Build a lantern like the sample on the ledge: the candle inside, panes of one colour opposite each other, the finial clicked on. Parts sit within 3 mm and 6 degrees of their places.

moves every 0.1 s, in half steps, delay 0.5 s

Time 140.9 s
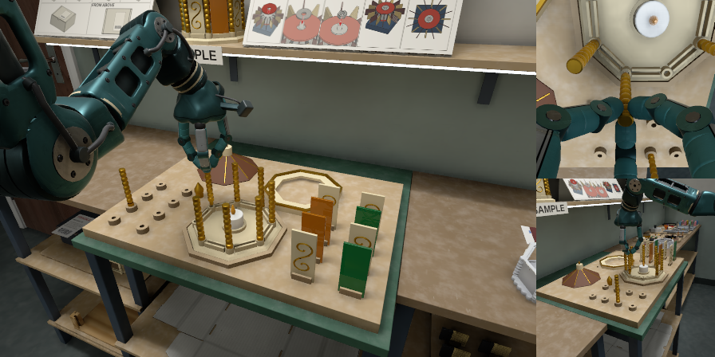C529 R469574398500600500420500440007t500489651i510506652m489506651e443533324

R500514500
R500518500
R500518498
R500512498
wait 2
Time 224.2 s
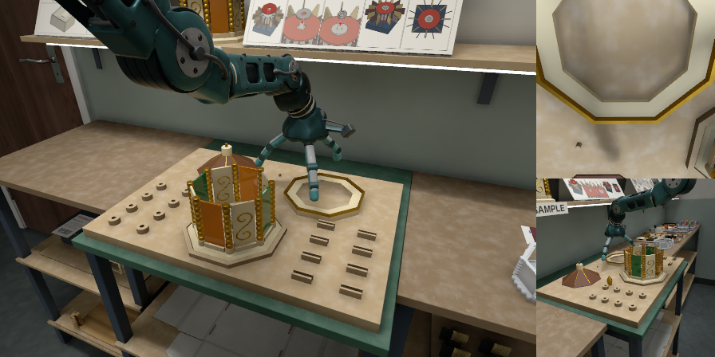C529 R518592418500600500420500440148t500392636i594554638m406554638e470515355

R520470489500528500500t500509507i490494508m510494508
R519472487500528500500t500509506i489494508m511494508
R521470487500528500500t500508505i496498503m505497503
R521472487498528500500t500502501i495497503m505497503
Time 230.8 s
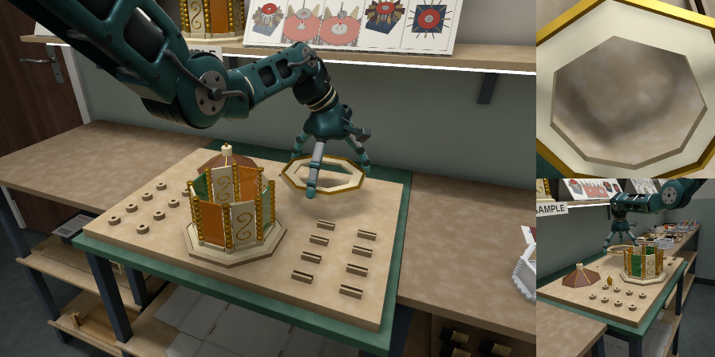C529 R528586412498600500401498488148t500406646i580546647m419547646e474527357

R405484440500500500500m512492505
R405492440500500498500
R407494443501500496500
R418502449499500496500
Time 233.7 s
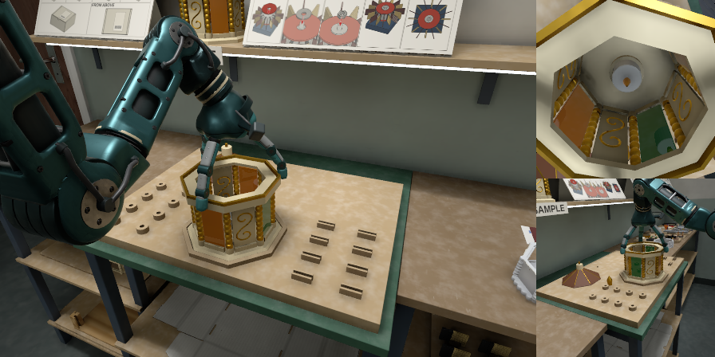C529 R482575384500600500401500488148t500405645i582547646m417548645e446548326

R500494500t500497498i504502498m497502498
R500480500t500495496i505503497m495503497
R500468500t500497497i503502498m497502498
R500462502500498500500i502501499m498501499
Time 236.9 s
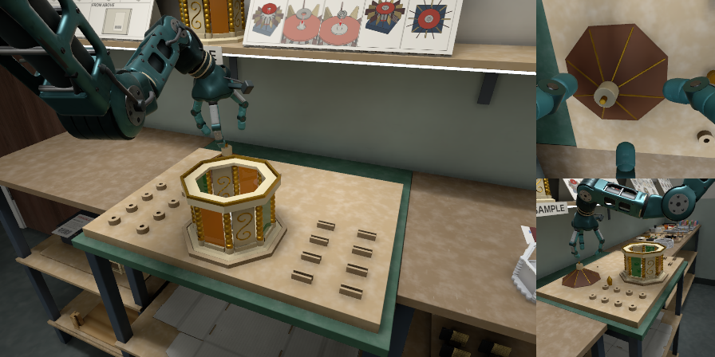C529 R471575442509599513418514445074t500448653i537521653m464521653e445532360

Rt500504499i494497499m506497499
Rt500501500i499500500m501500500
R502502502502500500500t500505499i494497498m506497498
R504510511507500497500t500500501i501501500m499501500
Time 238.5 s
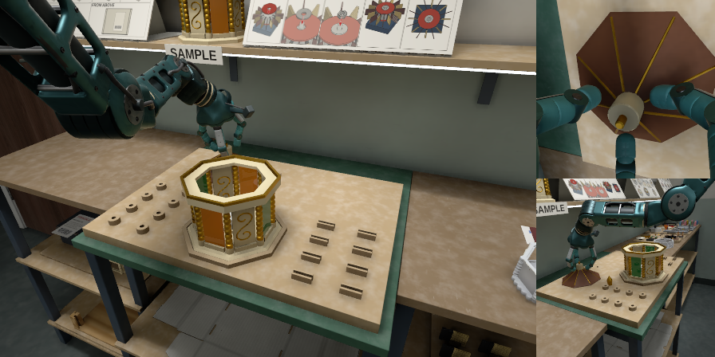C529 R471589450513596524421525443048t500468652i528516652m472516652e445533360

Rt500511500i490494500m510494500
Rt500511500i490494500m510494500
Rt500503499i495497498m504498498
Rt500508495i489494493m510494493
Rt500514491i482490488m517490488
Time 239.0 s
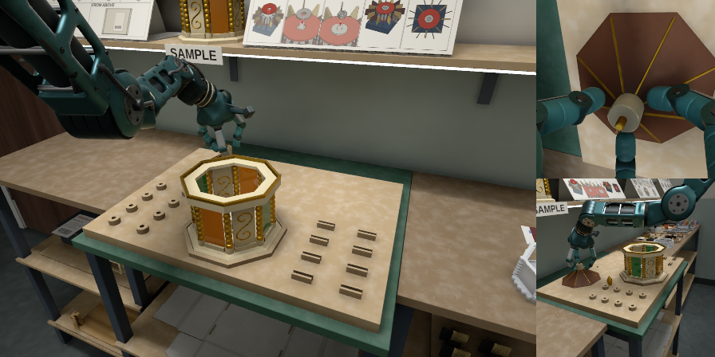C529 R471589450513596524421525444038t500474652i524514652m476514652e445533360

R500498502t500512494i487492492m514492492
R500484500t500510495i490494495m511494494
R500466498t500509496
R502446490496500499500
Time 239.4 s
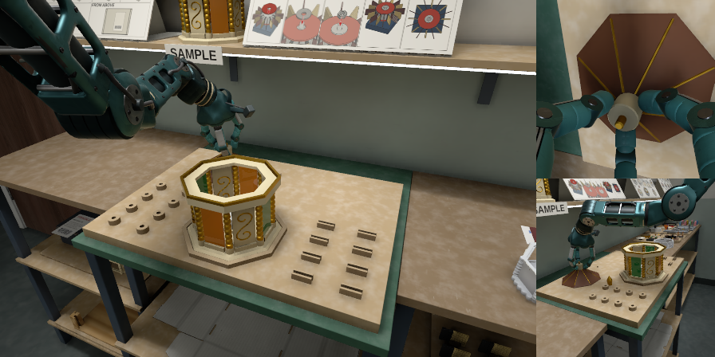C529 R472589449513596524421525444025t500479653i518510653m483510653e445533360

R502430476494500499500m511493494
R503418460492500499500t500511495i487493494m513492493
R506416446492500499500t500513494i485491492m515491491
R507414438492500499500t500514493i484491491m516490490
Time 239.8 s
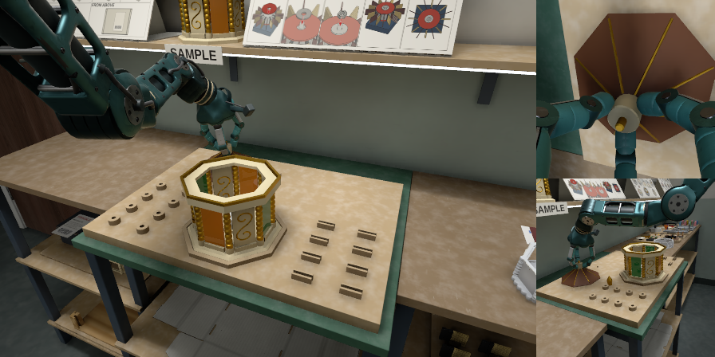C529 R471587449513596524421525443023t500480651i517510651m483510651e445533360

R508420430492500501500m516490490
R510430423494500501500m516490491
R514444413m516490491
R517460404
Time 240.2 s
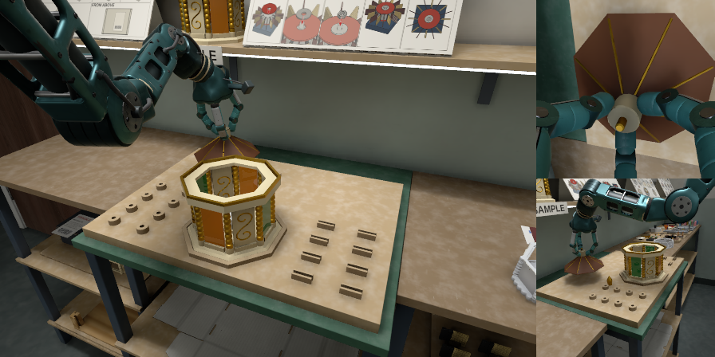C529 R472573443514597520421523443023t500480651i517510651m483510651e445534358

R518472400498500502500
R519482396
R521490396500500502500m516489491
R523496396502500502500m516489491
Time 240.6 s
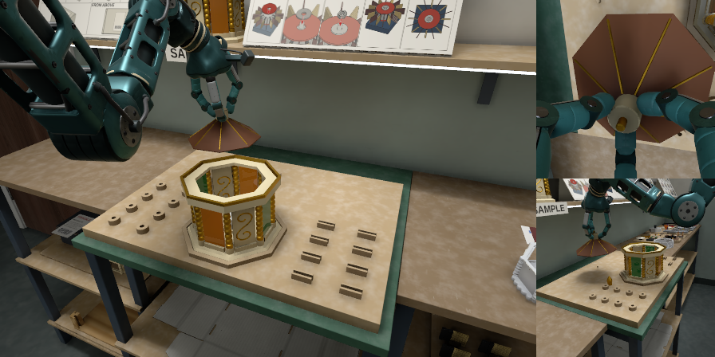C529 R474557429514598517422521442022t500481651i517510651m484509651e445537353

R522500400502500502500m516489491
R518504410502500502500m516489491
R513510429502500502500m516489491
R507518459i485491492m516489491
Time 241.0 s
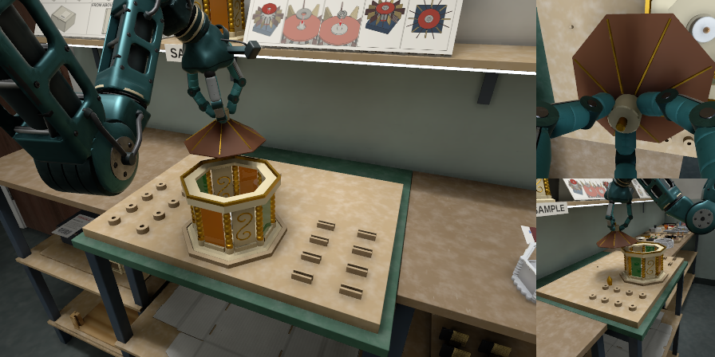C529 R477552408513598517422520441022t500481651i517510651m484509651e447543342

R504522480m516489491
R501516494m515489491
Rm515489491
Rm515489491
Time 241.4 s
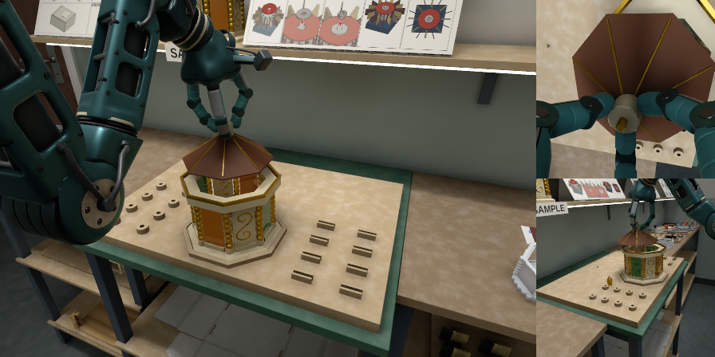C529 R481552388511598519421520442022t500481651i517510651m484509651e446548326

Rm515489491
R500500500i485491492m515489491
R502504500502502500500i485491492m515489491
R502510498i485491492m515488491
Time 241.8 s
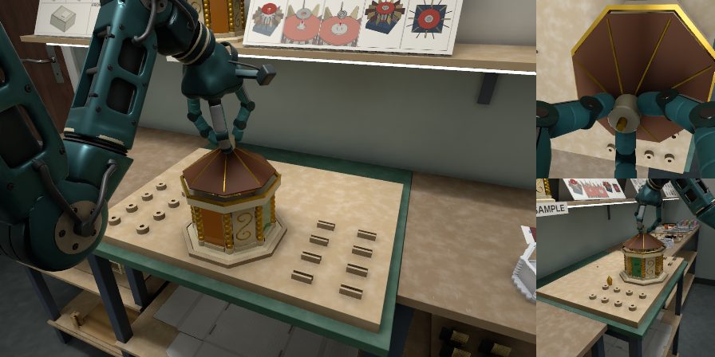C529 R482556384511598519421520442022t500481651i517510651m484509651e444549319

R500512498i485491492m515488491
R500512500i485491492m515488491
R500512500i485491492m515488491
R500510500i485491492m515488491
Ri485491492m515488491
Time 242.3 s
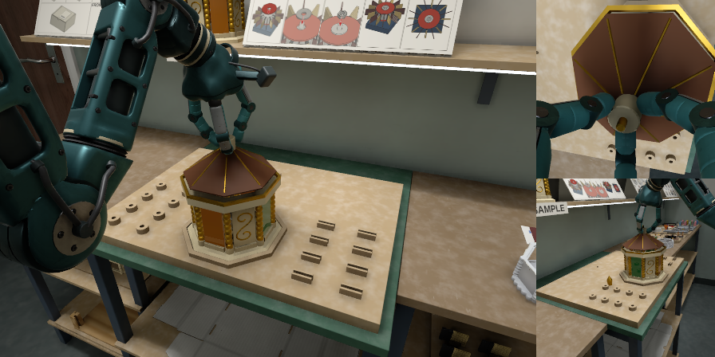C529 R482556384511597520421520443022t500481651i517510651m484509651e444549318

Ri485491492m515488491
Ri485491492m515488491
Ri485491492m515488490
Rt500509496i490494495m510492494
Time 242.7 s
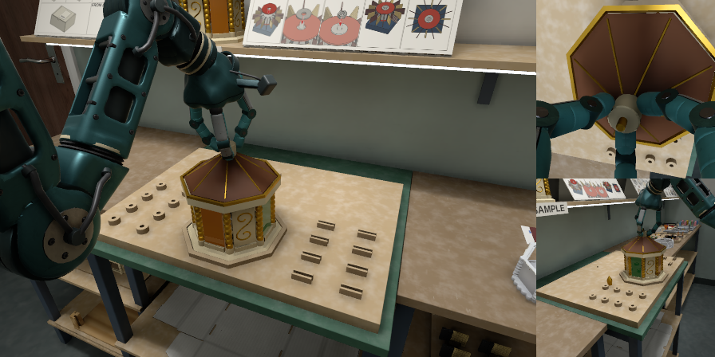C529 R482559384511597520421520443022t500481651i517510651m484509651e443549316

Rt500502499i498498499m503498499
R500498500t500499500i501500500m499500500
Rt500499500i501501500m499501500
Rt500499500i501501500m499501500
hold
Rt500499500
R500494500t500497500i502501500m498501500
R500480500t500494500i505503500m495503500
R498468502500502500500i505503501m494503501
R493464505496508499500t500496501
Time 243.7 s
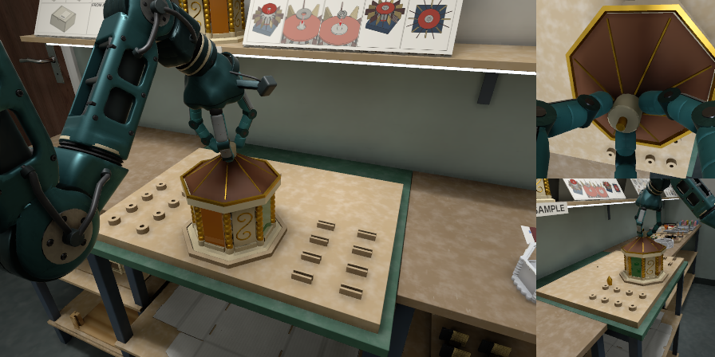C529 R482559384511597520421520443027t500478652i519511651m481511651e443549316

R481470513492518501500i502501501
R465488526490528500500
R454506539488532500500
R455524549490534500500
R458538553490538500500
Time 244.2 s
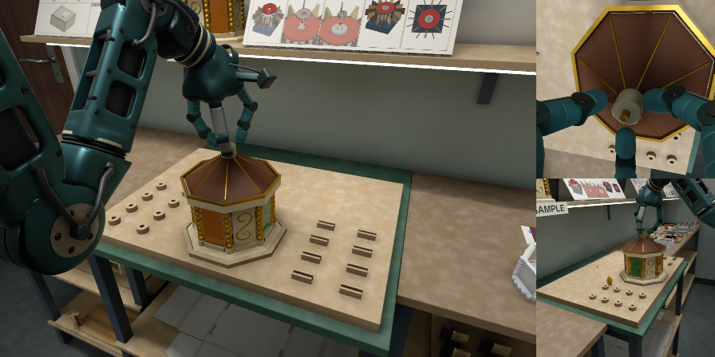C529 R482555384511597520420520443036t500473652i523513652m478513652e444549319

R463548556492538501500
R467552557492538501500
R467556557494538501500
R468558555493538503500
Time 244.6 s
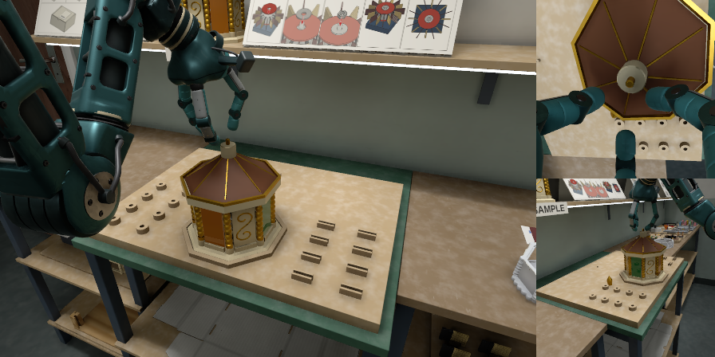C529 R476552389514598512412517456040t500471653i524514653m476514652e444547330

R470564554493536503500
R472570552495536503500
R475580548497536504500
R478580541497534506500
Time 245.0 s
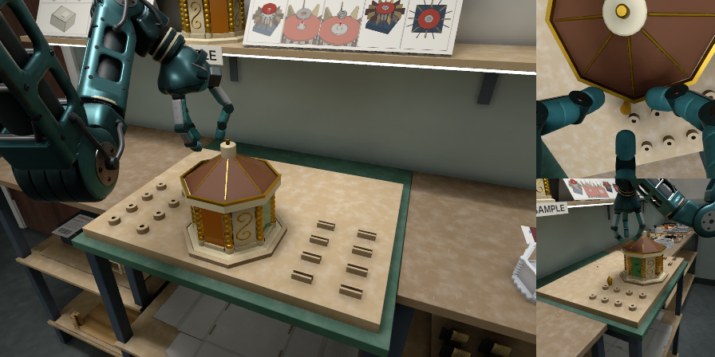C529 R468562400515599501403515481040t500471653i524514653m476514652e441543341

R485568526499526504500
R494548513499516504500
R497526504502508502500
hold
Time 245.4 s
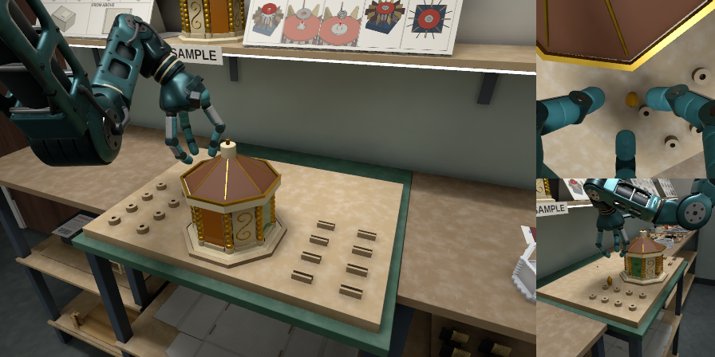C529 R462575411513599492401514507041t500471653i524514653m476514652e439537353

hold
hold
R500508498502504498500
R500516498507510495500
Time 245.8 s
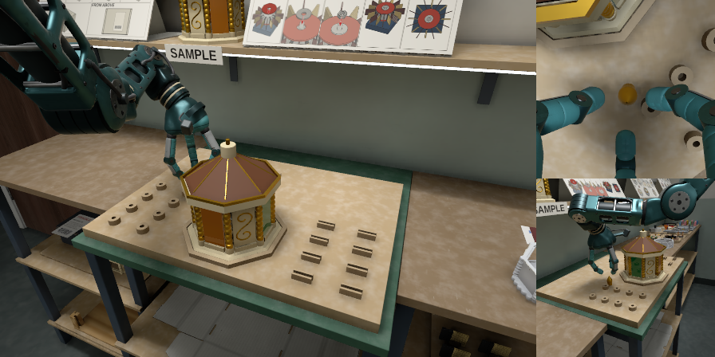C529 R458589417509599488404511525041t500471653i524514653m476514652e439531362

R498522498510516492500
R498526498512518490500
R500530498507512493500
R500532498
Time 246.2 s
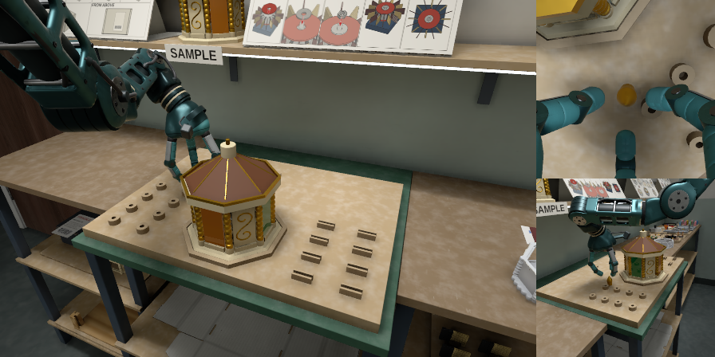C529 R458590417508599489404511527041t500471653i524514653m476514652e439531362

R500520500
R500508500
R500500500502500500500
hold
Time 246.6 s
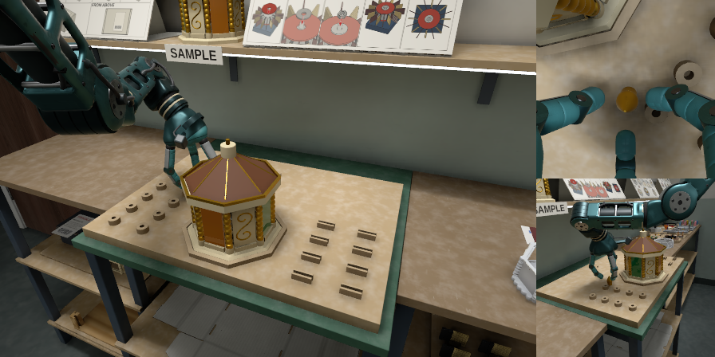C529 R458594417512599494408514537041t500471653i524514653m476514652e438532361

hold
Rt500503500i497499500m502499500
Rt500505500i496497500m504498500
Rt500505500i495497500
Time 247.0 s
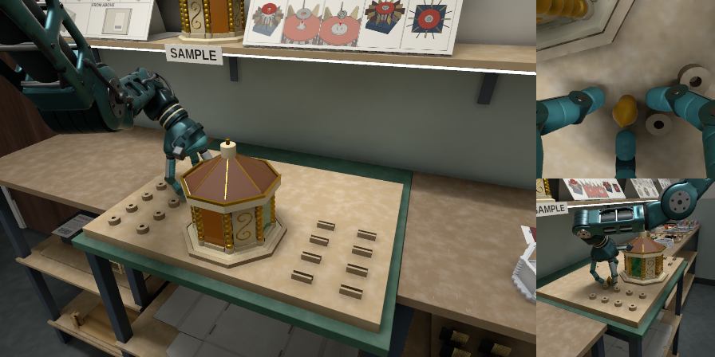C529 R458599417513599495409514538041t500471653i524514653m476514652e438531362

Rt500505500i495497500m504498500
Rt500505500i495497500m504498500
Rt500505500i495497500m504498500
Rt500505500i495497500m504498500
